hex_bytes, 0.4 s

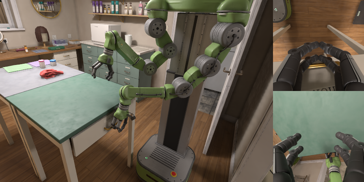R -213 360 905, -29 94 -17, 81 34 48, 80, tips 18 -48 146, 18 48 147, -18 48 146, -18 -48 147. L -85 626 720, -21 98 -7, -53 -17 -83, 0, tips 18 7 146, 18 -6 146, -18 -6 146, -18 7 145. Base. Camera 653, 2 45 89, 100 -5 0

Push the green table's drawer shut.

8008008008008008005D18008008008008008008008008008008008007A07FF80E800800800FFF800800800800800800800800800800800800800800800
